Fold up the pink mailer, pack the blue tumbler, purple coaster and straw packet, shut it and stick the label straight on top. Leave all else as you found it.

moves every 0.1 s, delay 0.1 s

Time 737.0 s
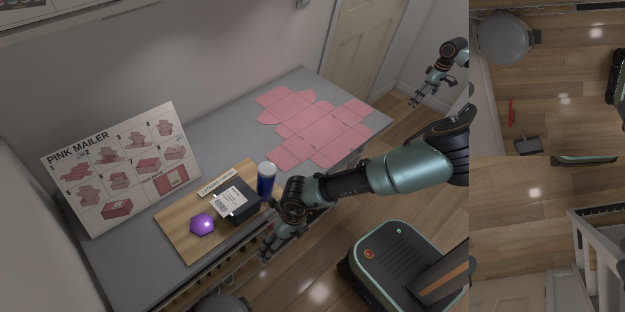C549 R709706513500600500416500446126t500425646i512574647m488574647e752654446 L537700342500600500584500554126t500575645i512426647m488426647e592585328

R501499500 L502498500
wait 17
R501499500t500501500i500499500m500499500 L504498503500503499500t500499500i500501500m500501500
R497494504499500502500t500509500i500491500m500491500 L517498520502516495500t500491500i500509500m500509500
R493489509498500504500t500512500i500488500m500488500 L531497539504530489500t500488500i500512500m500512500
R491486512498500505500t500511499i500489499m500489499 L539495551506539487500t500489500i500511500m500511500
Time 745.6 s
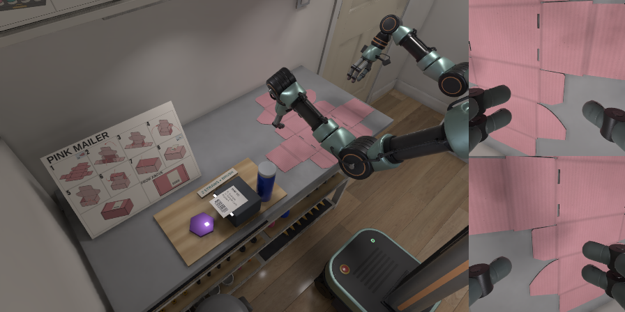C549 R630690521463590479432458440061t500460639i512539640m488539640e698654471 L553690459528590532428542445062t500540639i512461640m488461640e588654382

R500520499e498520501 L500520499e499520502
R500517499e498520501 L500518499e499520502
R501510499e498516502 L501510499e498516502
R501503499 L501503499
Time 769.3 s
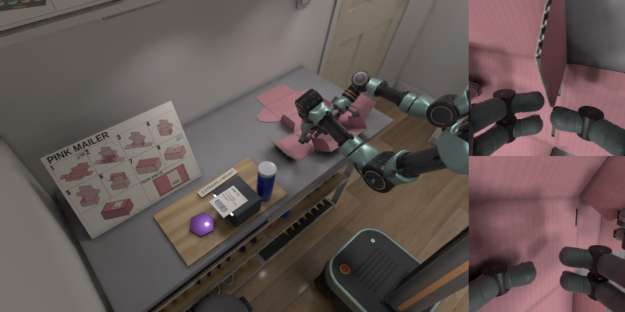C549 R596720480440566454449425458018t500483628i512518631m488518631e685671450 L579714461527593524427536442006t500512626i512489630m488489632e611673385

L474505535503501507500t500507502
L474506536504501508500t500504502i500496500
L474506535504501508500
L474506535504501508500t500501501
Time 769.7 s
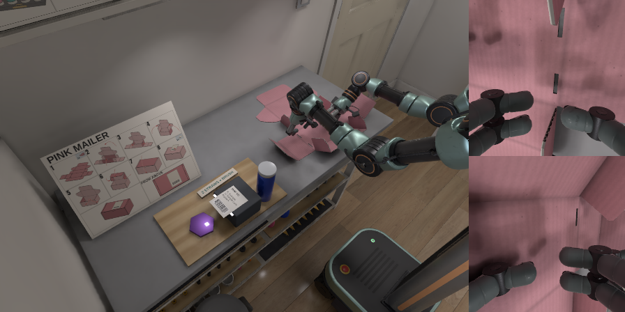C549 R596720480440566454449425458018t500483628i512518631m488518631e685671449 L566717477517594529422531445023t500521629i512481630m488480631e603664396

L474506535503501508500
L477505532503501507500
L483503524503500505500
L490502514502500503500
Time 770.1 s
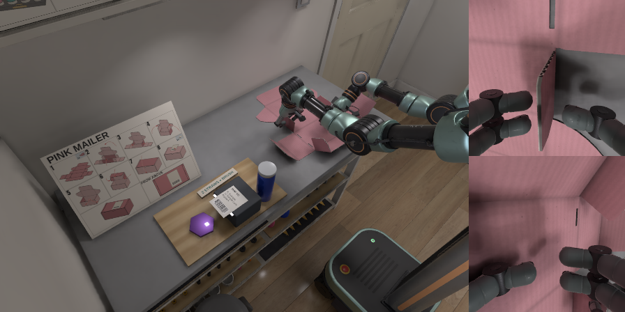C549 R596720480440566454449425458018t500483628i512518631m488518631e685671449 L557719490509594532419526448024t500521629i512480630m488480631e595652406

L495501506501500502500
hold
hold
hold
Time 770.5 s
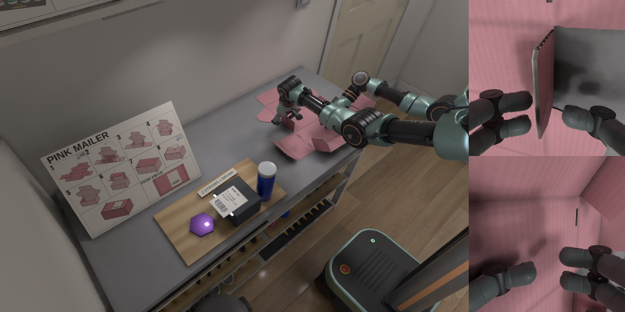C549 R596720480440566454449425458018t500483628i512518631m488518631e685671449 L556719491508594533418525448024t500521629i512480630m488480631e594650407

Rt500487505
L501500500
hold
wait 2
L500503501t500495500i500505500m500505499
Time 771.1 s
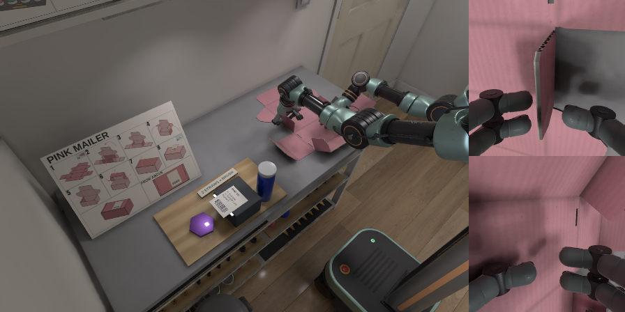C549 R596720480440566454449425458018t500483628i512518631m488518631e685671449 L556719491507594533418525448024t500521629i512480630m488480631e595651407

L499504502
L499503502t500495500i500505500m500505500
Li500505500m500505500
Lt500498500i500505500m500505500
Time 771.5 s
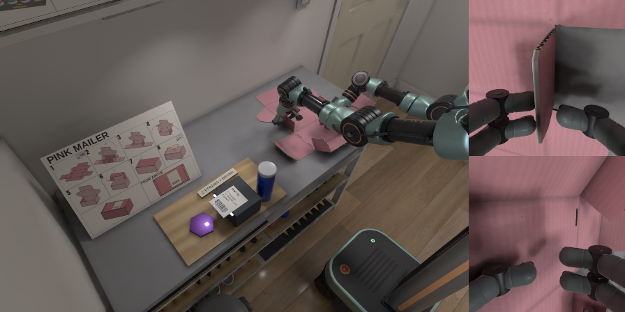C549 R596720480440566454449425458018t500483628i512518631m488518631e685671449 L556721492507594533418525448013t500516629i512486630m488485631e594649407

L500500500t500497500i500505500m500505500
Lt500497500i500505500m500505500
Lt500496500i500505500m500505500
Rt500486505 Lt500496500i500505500m500505500
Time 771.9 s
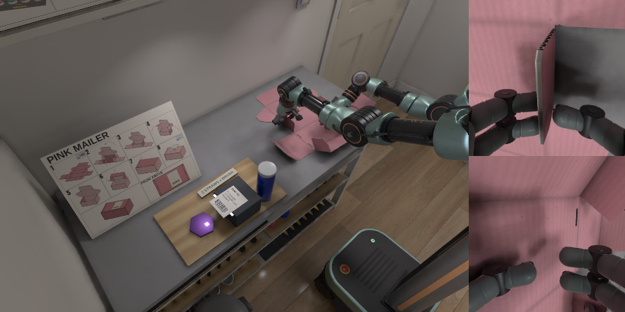C549 R596720480440566454449425458018t500483628i512518631m488518631e685671449 L556721492507594533418525448004t500512629i512492631m488491631e594649407

Lt500496500i500504500m500505500
L501498499t500499499i500501499m500501499
L502495497499500499500t500495496i500505496m500504497
L504490494499500498500t500490493i500509494m500507495
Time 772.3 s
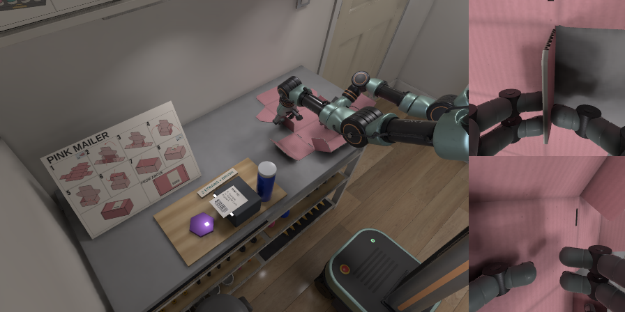C549 R596720480440566454449425458018t500483628i512518631m488518631e685671449 L556720491508594533418525448000t500511629i512494631m488494630e594650407

L506487492498500498500t500489492i500510494m500508495
L509484488498501497500t500488492i500510494m500509495
L512484485498501496500
L514486482498500496500t500487491m500508496
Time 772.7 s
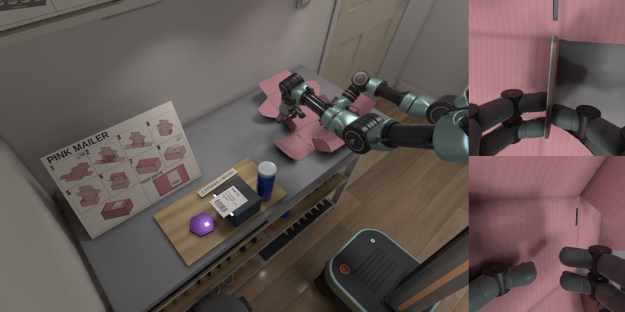C549 R596720480440566454449425458018t500483627i512518631m488518631e685671449 L559715488511595531419526448000t500511630i512495630m488495629e596654405

L516488481497500496500
L517492480497500495500
L517497480497501495500
L516503481497501495500
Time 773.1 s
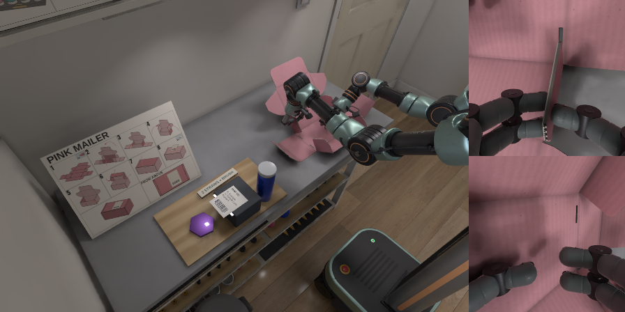C549 R596720479440566454449425459018t500483627i512518631m488518631e685671449 L565711479515595528420528447000t500511630i512495631m488494629e602662398

L516508482497500495500
L513512484497500496500
L511514486497500496500i500511492m500509496
L509514489497500496500
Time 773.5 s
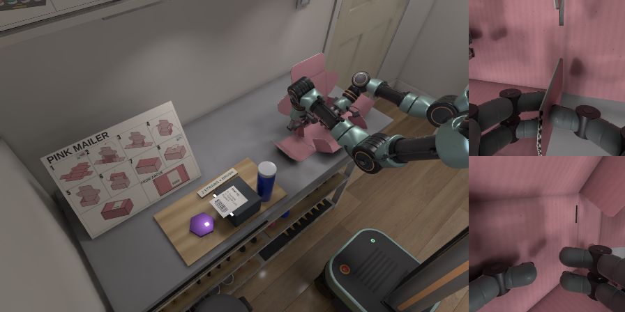C549 R596720479440566454449425458018t500483627i512518631m488518631e685671449 L570713473519595525421530447000t500510628i512493632m488493630e605666395

L507513492
L505510495t500489495i500513491m500511496
L503508498499500498500
hold
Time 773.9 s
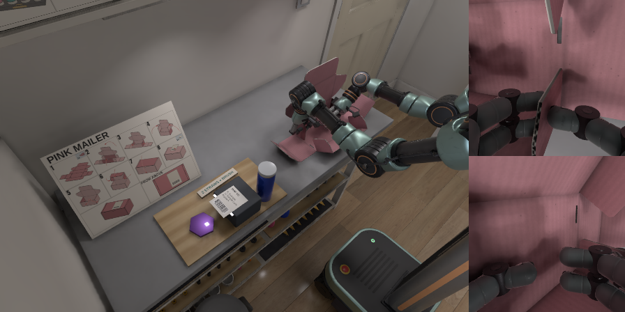C549 R596720479440566454449425458018t500483627i512518631m488518631e685671449 L571715471520595524422530446000t500509627i512493632m488492631e606667393

hold
L503506498499498499500t500491496m500510495
R503509497 L505505497499497499500t500493498i500512492m500509496
R503489498497498501500 Lt500494498i500511492m500508496
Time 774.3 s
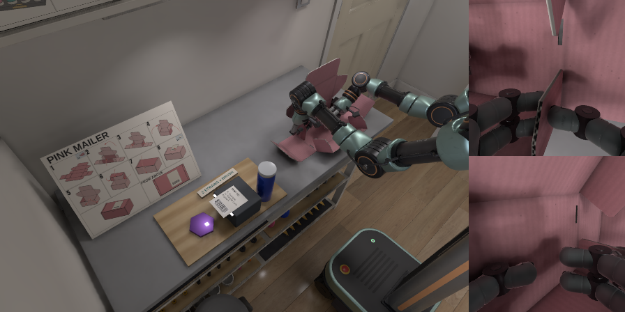C549 R596720479440566454449425458018t500483627i512518631m488518631e685671449 L572715470520595524423530444000t500509627i512493632m488493631e606667393

R503465498497497502500 Lt500494498i500510492
R503444500497497502500 L502503498t500495499m500507497
R505438501t500506499 Lt500496500
R515449511499501500500t500510497
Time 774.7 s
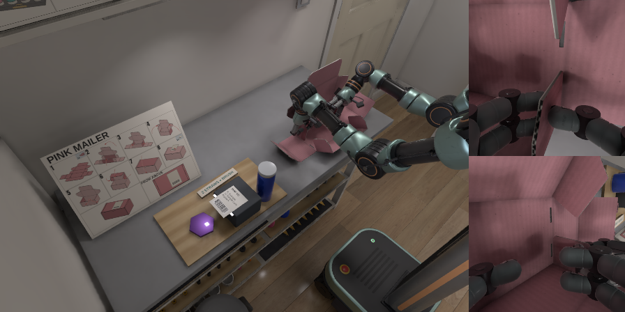C549 R597705479442564451450423459031t500470633i512518631m488518631e685671449 L572715470520595524423530444000t500510627i512493632m488493631e607668392

R528464522500504500500t500510497 Lt500496500m500506497
R540482532497506499500
R545496534491508496500
R543509531479515490500
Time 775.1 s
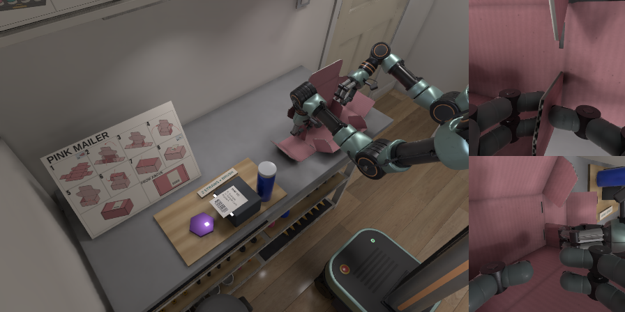C549 R611692491439564452445423467020t500481630i512518631m488518631e696672458 L572715470520595524423531444000t500510628i512493632m488493631e607668392

R536516524468523486500 Lt500496500
R530520518463527483500
R526521515462528482500
R523521513462528482500
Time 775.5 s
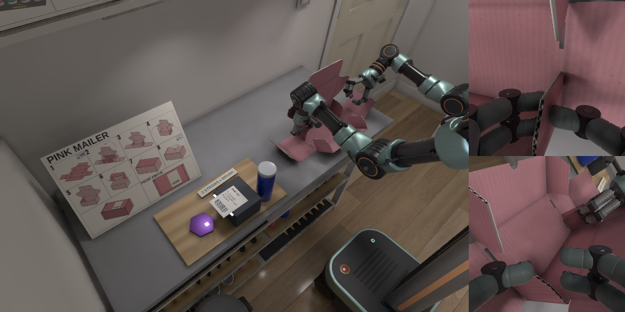C549 R623699499435554446429432518020t500481629i512518631m488518631e706672464 L572715470520595524423530444000t500510628i512493632m488493631e607668392

R524522512461529481500
R524521512461529481500
R522519511464527483500
R514512506477517489500
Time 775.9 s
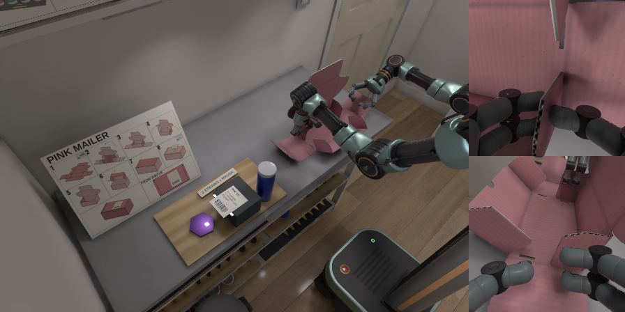C549 R634708505425541449439485578020t500481629i512518631m488518631e718671467 L572715470520595524423530444000t500510628i512493632m488493631e607668392

R505504502
Lt500497500
hold
hold
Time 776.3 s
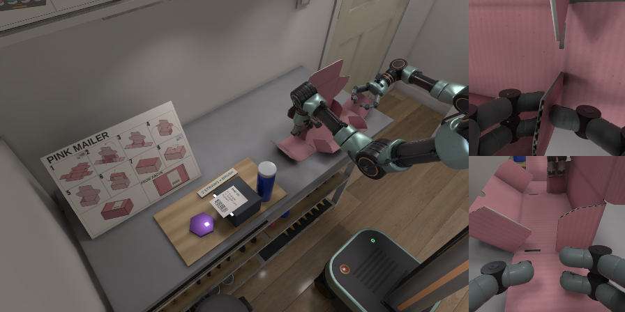C549 R635709506423540450443493582020t500481629i512518631m488518631e719671467 L572715470520595524423530444000t500510629i512493631m488493631e607668392

hold
Rt500497503i500503503m500503503
Rt500478511i500522512m500522512
Rt500448510i500554511m500554511
Rt500431498i500572498m500572498
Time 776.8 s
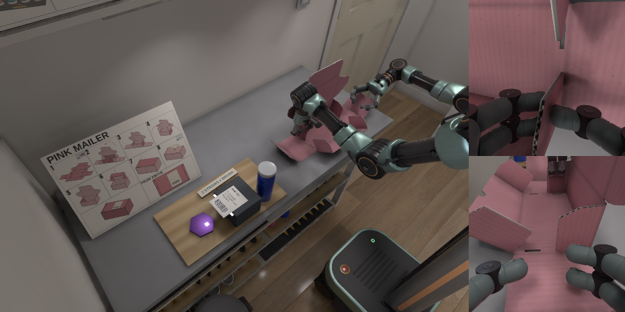C549 R635709506423540450443492582065t500459641i512541643m488541643e719671467 L572715470520595524423530444000t500511629i512494631m488493631e607668392

Rt500441486i500561486m500561486
Ri500535484m500535484
Rt500485490
hold
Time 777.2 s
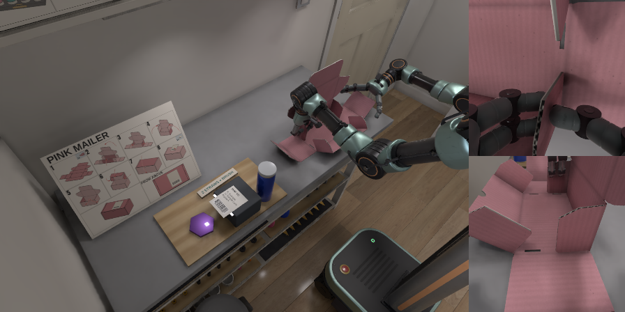C549 R635709505423540450443492582126t500400628i512601630m488601630e719671467 L572715470520595524423530444000t500511629i512494631m488493631e607668392

hold
R486509488502500502500
R473519477504499503500
R465521470505498504500
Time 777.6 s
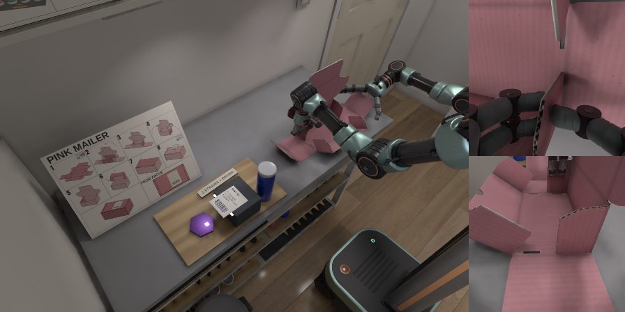C549 R630713501423540450442489581126t500398626i512601629m488601629e715673464 L572715470520595524423530444000t500511629i512494631m488493630e607668392

R466516471505499504500
R471510474504499503500
R480504481503499501500
R489501489
